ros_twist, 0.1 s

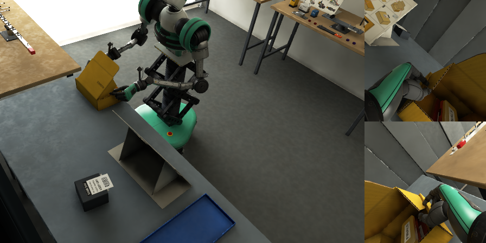R 564 -117 883, 69 68 -23, 70 -71 0, 13, tips 14 23 124, 17 59 122, 6 44 66, -10 41 59, -22 41 54. L 564 108 882, 71 -66 -25, -68 -73 -3, 0, tips 15 -35 125, 17 -53 126, 6 -45 62, -10 -43 56, -22 -42 51. Base. Camera 1295 1305 2059, -54 -47 -70, -74 66 12

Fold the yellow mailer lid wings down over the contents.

right_twist: {linear: {x: 0.000, y: 0.000, z: 0.000}, angular: {x: -0.02, y: 0.02, z: 0.02}}
right_gripper: {position: 0.020}
right_thumb: {thumb_x: 0.000, thumb_y: 0.000, thumb_z: 0.000}
right_index: {index_x: -0.002, index_y: 0.021, index_z: -0.001}
right_middle: {middle_x: 0.000, middle_y: -0.013, middle_z: 0.016}
right_ring: {ring_x: 0.000, ring_y: 0.000, ring_z: 0.000}
right_little: {little_x: 0.000, little_y: 0.000, little_z: 0.000}
left_twist: {linear: {x: 0.000, y: 0.000, z: 0.000}, angular: {x: 0.00, y: 0.00, z: 0.00}}
left_gripper: {position: 0.000}
left_thumb: {thumb_x: 0.000, thumb_y: 0.000, thumb_z: 0.000}
left_index: {index_x: 0.000, index_y: 0.000, index_z: 0.000}
left_middle: {middle_x: 0.000, middle_y: 0.000, middle_z: 0.000}
left_ring: {ring_x: 0.000, ring_y: 0.000, ring_z: 0.000}
left_little: {little_x: 0.000, little_y: 0.000, little_z: 0.000}
cmd_vel: {linear: {x: 0.000, y: 0.000}, angular: {z: 0.00}}
